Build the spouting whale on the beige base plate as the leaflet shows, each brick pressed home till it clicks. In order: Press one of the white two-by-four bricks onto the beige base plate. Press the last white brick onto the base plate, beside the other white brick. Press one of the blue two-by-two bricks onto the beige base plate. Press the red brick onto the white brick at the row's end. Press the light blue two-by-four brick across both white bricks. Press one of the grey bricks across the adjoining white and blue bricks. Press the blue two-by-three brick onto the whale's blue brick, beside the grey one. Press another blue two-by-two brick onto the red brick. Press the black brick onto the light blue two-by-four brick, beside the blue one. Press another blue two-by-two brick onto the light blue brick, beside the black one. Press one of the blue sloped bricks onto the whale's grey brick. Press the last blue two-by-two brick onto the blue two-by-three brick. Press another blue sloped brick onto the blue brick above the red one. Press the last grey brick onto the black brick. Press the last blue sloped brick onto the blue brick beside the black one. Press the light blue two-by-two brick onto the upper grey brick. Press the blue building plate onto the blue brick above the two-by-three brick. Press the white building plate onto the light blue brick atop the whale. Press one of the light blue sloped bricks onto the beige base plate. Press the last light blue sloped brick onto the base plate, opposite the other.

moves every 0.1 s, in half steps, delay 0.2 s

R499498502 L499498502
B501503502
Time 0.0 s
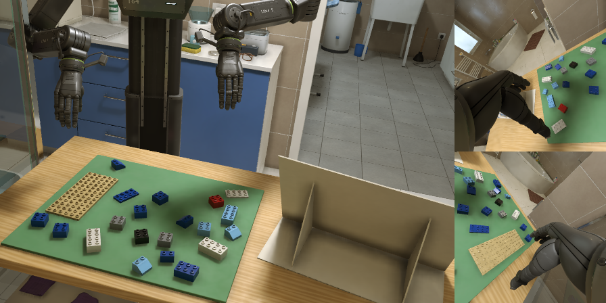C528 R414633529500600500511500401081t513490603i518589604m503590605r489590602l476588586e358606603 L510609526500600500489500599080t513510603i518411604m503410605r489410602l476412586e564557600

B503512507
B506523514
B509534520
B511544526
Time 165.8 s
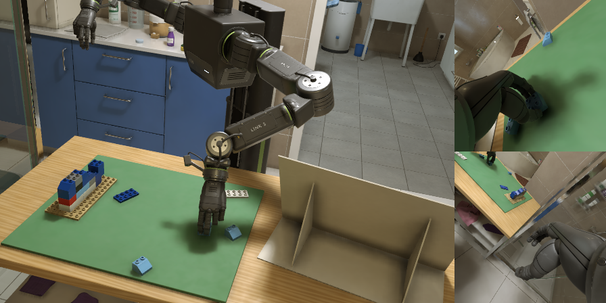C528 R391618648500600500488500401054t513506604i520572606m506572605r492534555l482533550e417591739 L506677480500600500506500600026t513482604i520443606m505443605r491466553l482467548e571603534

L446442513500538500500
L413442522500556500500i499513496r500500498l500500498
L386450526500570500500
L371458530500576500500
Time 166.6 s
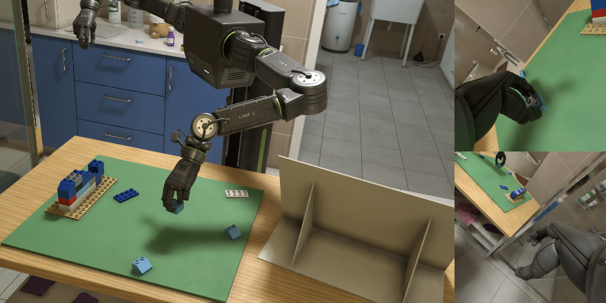C528 R391618648500600500488500401054t513506604i520572606m506572605r492534555l482533550e417591739 L483665485501600500552500586026t512482604i520443605m505443605r492466549l482467544e565601530

Re501494498 L363464532501578503500r500499499l500499499e401472466
L363464532499578502500
L364464531499578502500
L364464531499578502500
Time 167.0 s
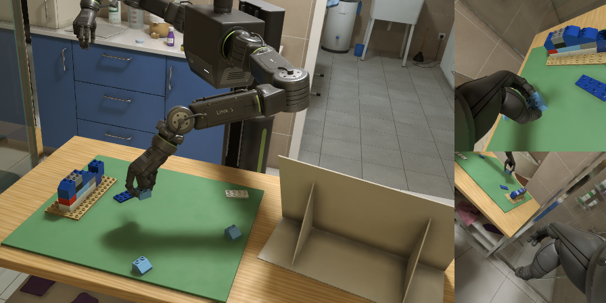C528 R391618648500600500488500401054t513506604i520572606m506572605r492534555l482533550e417591739 L462660490501600501583499556026t512482604i520443605m505443605r492465548l482466544e551598524

L364464531501578503500
L366466531501576503500
L373474531500572504500
L389486530500564504500
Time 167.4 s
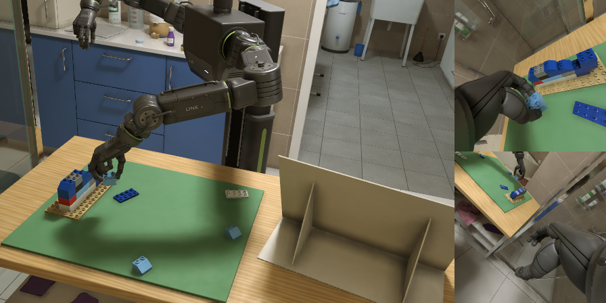C528 R391618648500600500488500401054t513506604i520572606m506572605r492534555l482533550e417591739 L440654495502600500599498517026t512481604i520443605m505443605r492464547l482465543e532595521

L421506523500548504500
L454520515501532503500
L480520508499518502500
hold
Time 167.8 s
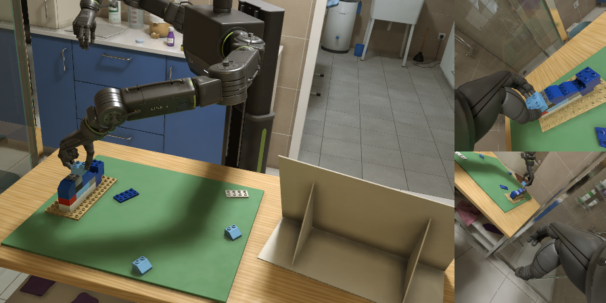C528 R391618648500600500488500401054t513506604i520572606m506572605r492534555l482533550e417591739 L423651498501600500599499484026t512481604i520443605m505443605r492464547l482465543e511598522

hold
hold
hold
L498502504501498503500
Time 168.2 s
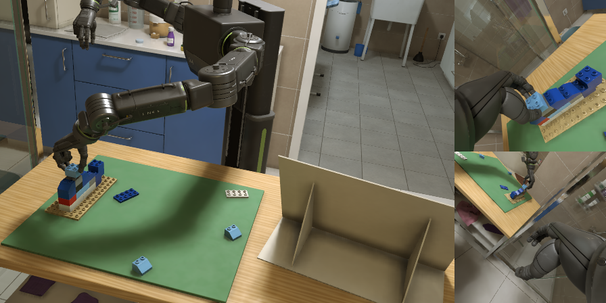C528 R391618648500600500488500401054t513506604i520572606m506572605r492534555l482533550e418591739 L419654500500600500596500473026t512481604i520443605m505443605r492464547l482465543e507600523

L496504504503496504500t503476493
L496504504503496504500
L498504504
L501506503
L502508501
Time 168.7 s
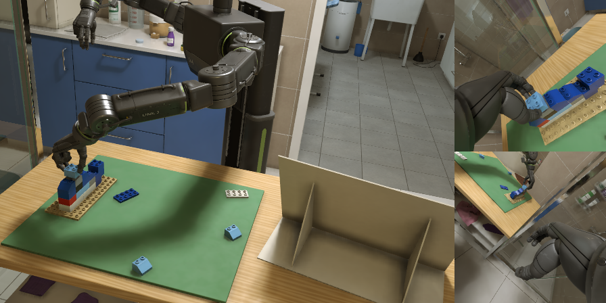C528 R391618648500600500488500401054t513506604i520572606m506572605r492534555l482533550e417591739 L418655500499600501597501475026t513482604i520443605m505443605r492464547l482465543e507601523

L502512501
L502516501
L502518501
L502522501
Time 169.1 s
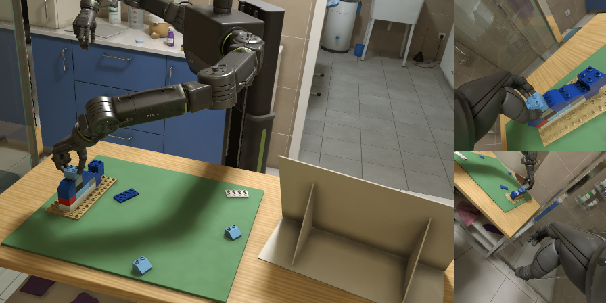C528 R391618648500600500488500401054t513506604i520572606m506572605r492534555l482533550e417591739 L418656500498600501597502475026t513482604i520443605m505443605r492464547l482465543e507601523

hold
hold
L502508501
L502502501
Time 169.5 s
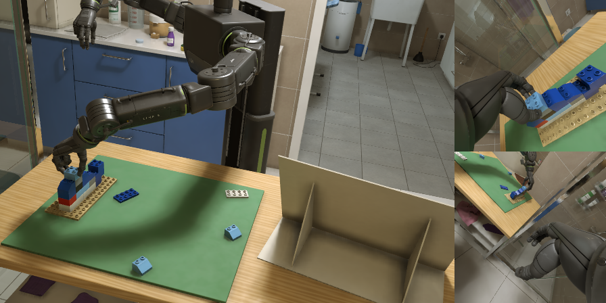C528 R391618648500600500488500401054t513506604i520572606m506572605r492534555l482533550e417590739 L418657500498600501597502475026t512482604i520444605m505443605r492464547l482465543e506602524

L502500501
hold
hold
hold
L502500501t502487497i499506498m500506498
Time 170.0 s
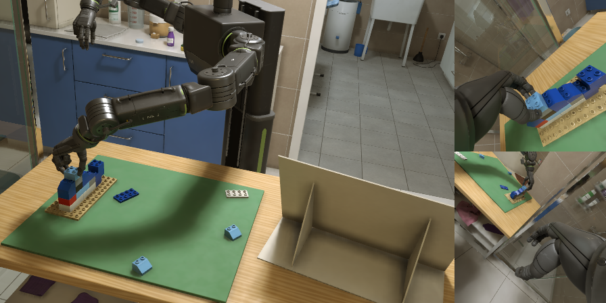C528 R391618648500600500488500401054t513506604i520572606m506572605r492534555l482533550e417591739 L418657500498600501597502475026t512482604i520444605m505443605r492464547l482465543e507602524

Lt500501500i500501500m500501500
L502498501i500499500m500499500
Lt500501500i500498500m500498500
Lt500501500i500498500m500498500
L502494501t500502500i500497500m500497500
L502472501t500507500i500491500m500492500r500500502l500501502e498480499
L505446503t500510500i500487500m500487500r500501503l501502503
L519422507t500507500r500502504l501502505
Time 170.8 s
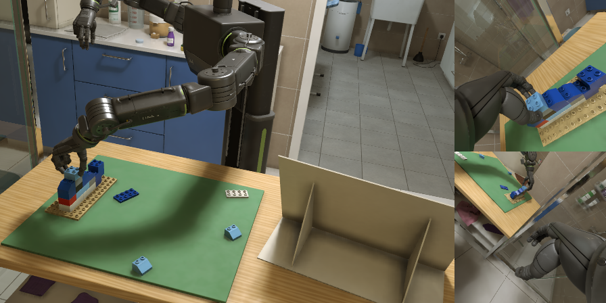C528 R391618648500600500488500401054t513506604i520572606m506572605r492534555l482533550e417591739 L418657500498600501597502475032t512485604i520441605m505440605r492464547l482465543e507602524

L535414515r500501505l500501503
L554440522r500500503l500500502
L567474527r500499503l500500501
L564500525r500500502l500500501
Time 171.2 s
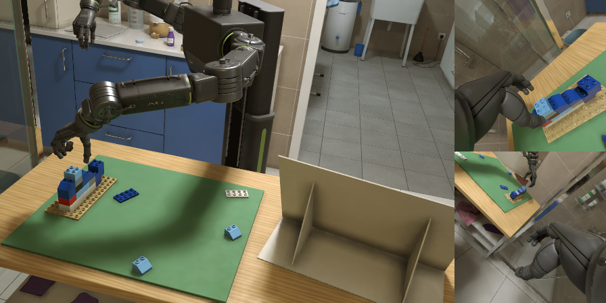C528 R391618648500600500488500401054t513506604i520572606m506572605r492534555l482533550e417591739 L421645501498600501597502475053t512494605i520428605m505428605r492466553l482467548e511596523

L550510521l500500501
L533510514l500500501
Ll501500501
Lr500500501
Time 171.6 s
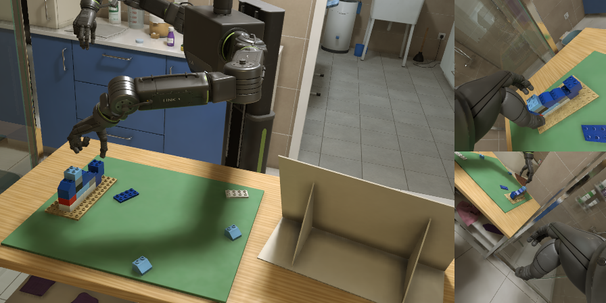C528 R391618648500600500488500401054t513506604i520572606m506572605r492534555l482533550e417591739 L429644504498600501597502476054t512494604i520428605m505428605r492466555l482467549e522595521

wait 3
Lt501501500i499497500m500504499
Lt500507501i496492501m499518492
Lt501512500i495487500m499530476
Lt500514498i494487498m500529466
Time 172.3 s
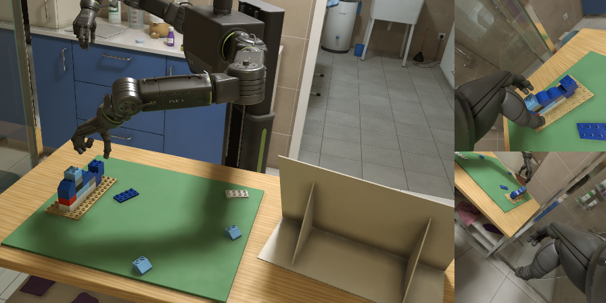C528 R391618648500600500488500401054t513506604i520572606m506572605r492534555l482533550e417591739 L431645505498600502597502475054t512494604i520427605m505428605r492466556l482467550e524595521

Lm502517468
hold
hold
Lt500501500m500500497
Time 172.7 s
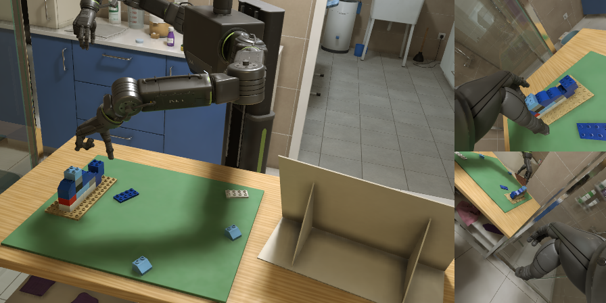C528 R391618648500600500488500401054t513506604i520572606m506572605r492534555l482533550e417591739 L431645505498600502597502475058t513508604i514413605m505462571r492466556l482467550e524595521

hold
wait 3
L516504508500508500500t500492502i499503501
L531514513500518500500t500489499i499508499
L550542521498530499500t500486493i499512493e528516498
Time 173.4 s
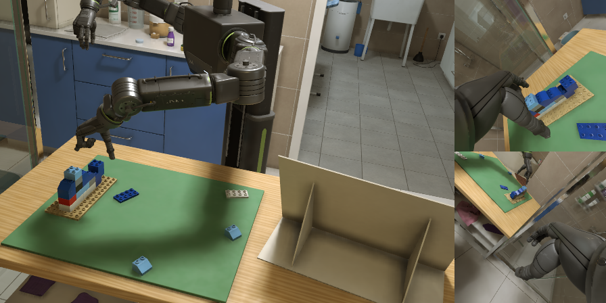C528 R391618648500600500488500401054t513506604i520572606m506572605r492534555l482533550e417591739 L431645505498600502597502475060t512510603i513413604m505463563r492466556l482467550e524595521

L564570525498538499500t500488488i500511489e531524500
L571594529498544499500t501491488i501510488e531530500
L570602530498544499500t500497497i500502498e524536501
Re497506496 L563600527501542498500t500494499i501506500m500500498r500500498l500500499e518534504
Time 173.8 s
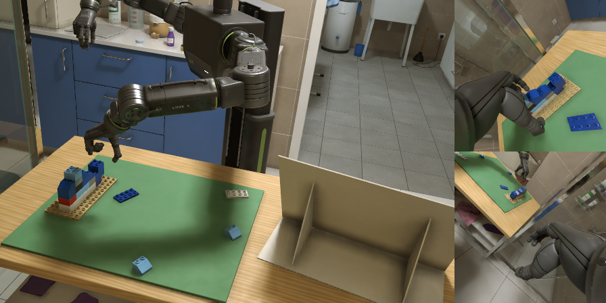C528 R391618648500600500488500401054t513506604i520572606m506572605r492534555l482533550e417591739 L436649507499600501594502465040t513497600i512425601m505463563r492466556l482467550e528597520

L553590524501538498500t500497498i500503498m499500500r500501500l500500501e504530502
L538574517500530500500t500499497i500502496l500500501
L526556511498522499500t500500498m500500501r500500501l500500501
L514536507498514499500i500500499
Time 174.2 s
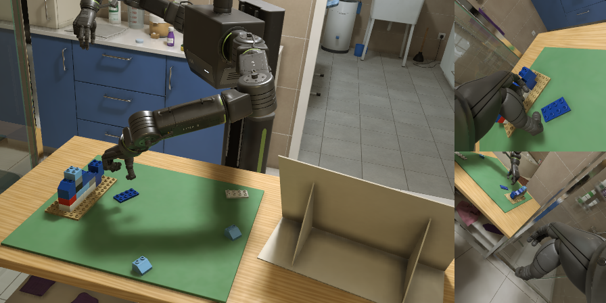C528 R391618648500600500488500401054t513506604i520572606m506572605r492534555l482533550e417591739 L447665512500600500583501444029t513489593i513432595m505463562r492466555l482467549e532603521

hold
hold
hold
hold
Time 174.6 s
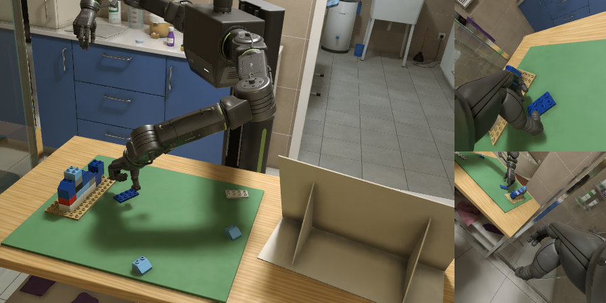C528 R391618648500600500488500401054t513506604i520572606m506572605r492534555l482533550e417591739 L451674513500600500576500435027t513488591i513433592m505463562r492466556l482467550e531605521

L498510499
L495522497
L495536497
L496542498
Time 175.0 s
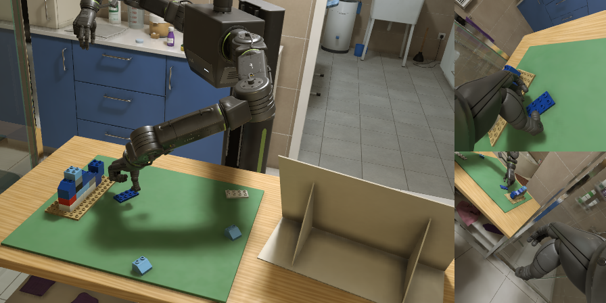C528 R391618648500600500488500401054t513506604i520572606m506572605r492534555l482533550e417591739 L450675513500600500575500434027t513488591i513434591m505463562r492466556l482467550e531605521

L497538501
L501530503
L502520501
L502514501
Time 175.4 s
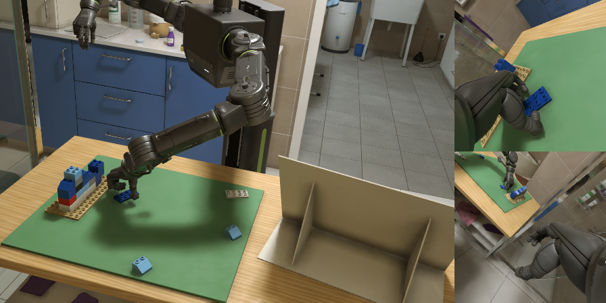C528 R391618648500600500488500401054t513506604i520572606m506572605r492534555l482533550e417591739 L449681513500600500575500434027t513488591i513434591m505463562r492466556l482467550e528608521

hold
hold
hold
hold
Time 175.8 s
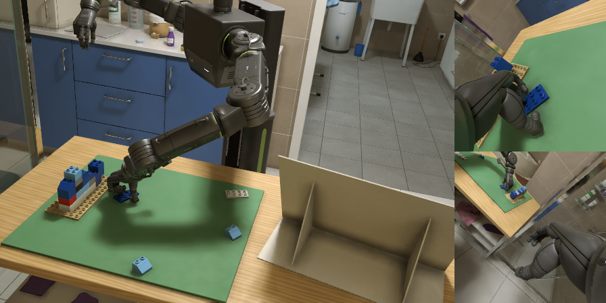C528 R391618648500600500488500401054t513506604i520572606m506572605r492534555l482533550e417590739 L450683513500600500575500434027t513488591i513434591m505463562r492466556l482467550e528610521

L502498501t501495500i501505501
L502492501
L502492501
Lt500498500i500505500
Li500505500
Li501505500
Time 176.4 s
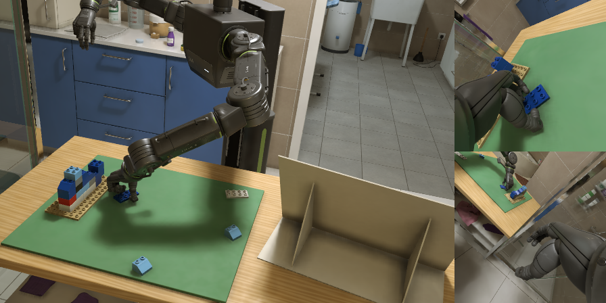C528 R391618648500600500488500401054t513506604i520572606m506572605r492534555l482533550e417591739 L449683513500600500575500434020t514484591i514438592m505463562r492466556l482467550e528609521

Lt500504500i501505500
Lt500500499i500501499
L502498501t500496499i500503498m500500499r500500499l500500499
Lt500494499i500503498m500500497r500500497l500500498
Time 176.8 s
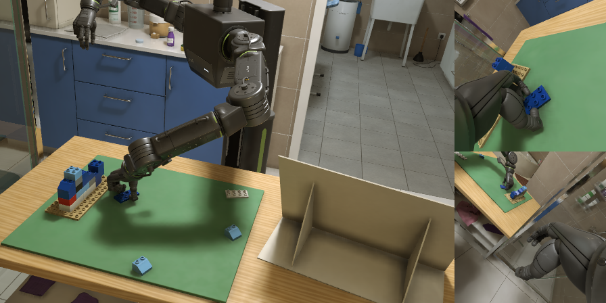C528 R391618648500600500488500401054t513506604i520572606m506572605r492534555l482533550e417591739 L450682513500600500575500434018t514484591i515443592m505463562r492466556l482467550e528609521

Lt500495499
Lt500495499i501506498m500500497l501500498
L502492501t500495498i501507497m500500497r500500498l501500498
L502486501t500494498i501508497r500500498
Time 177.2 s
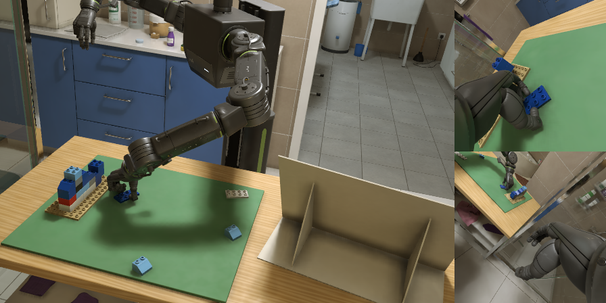C528 R391618648500600500488500401054t513506604i520572606m506572605r492534555l482533550e417591739 L450682513500600500575500434016t514482591i514443591m505463560r492466554l482467549e528609521

hold
L502488501500498500500t501493497i502509496m500500497r500500498l500500498
L501478503502488501500
L498464504502474501500
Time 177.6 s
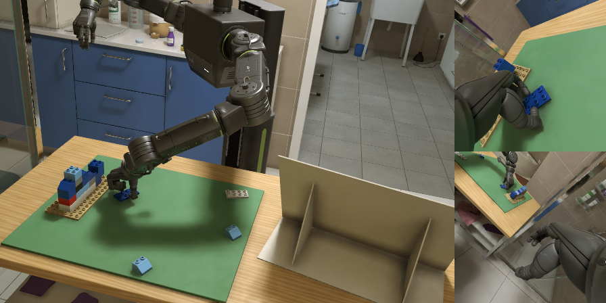C528 R391618648500600500488500401054t513506604i520572606m506572605r492534555l482533550e417591739 L450681513500600500575500434016t514482591i514443592m505463557r492466551l483467547e529609521

L495452506500456500500t499493497i501509497m500499498r500499498l500499498
L489448508500438500500e543462499
L485450513500426500500
L479452514501420503500
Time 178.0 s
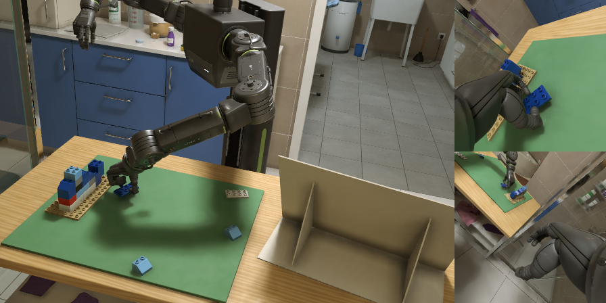C528 R391618648500600500488500401054t513506604i520572606m506572605r492534555l482533550e417591739 L449677513500600500582500443016t514482591i515442592m505463554r492466550l482467545e532606521

L473454518501418503500t500494497r499499499l500499499
L469456522501418503500
L466460523501418503500
L463462524499418502500
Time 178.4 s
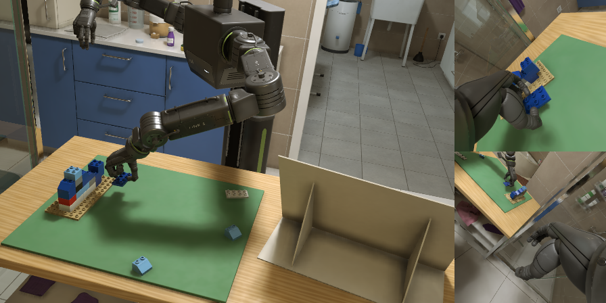C528 R391618648500600500488500401054t513506604i520572606m506572605r492534555l482533550e417591739 L446669514501600500598499482016t514481591i514442592m505462553r492465548l482466543e537601521

L462464523499416502500
L460466522498416504500e448488496
L457468523498416504500e432488497
L457470523498416504500e420486500
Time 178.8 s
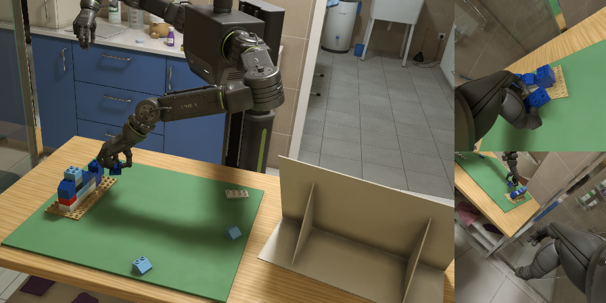C528 R391618648500600500488500401054t513506604i520572606m506572605r492534555l482533550e417591739 L441664518502600501597498526016t514481591i514442592m505462553r491465548l482465543e535598521

L456474525498416504500
L457480528499416502500
L459492529499416502500e384480518
L462508526500420500500e379466527
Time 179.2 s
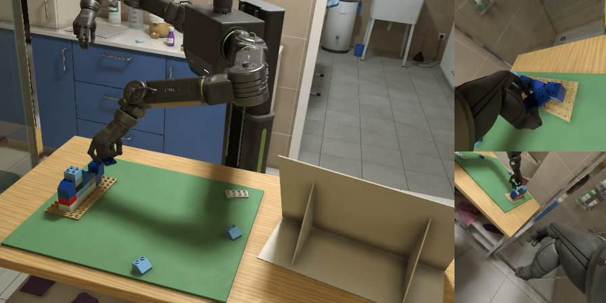C528 R391618648500600500488500401054t513506604i520572606m506572605r492534555l482533550e417591739 L434659522500600501575499566016t514481591i514442592m505462553r491465548l482465543e524596521

L473520518498432499500e394466530
L486528511498446499500e417474528
L496522504498466499500e448486519
Le470494512
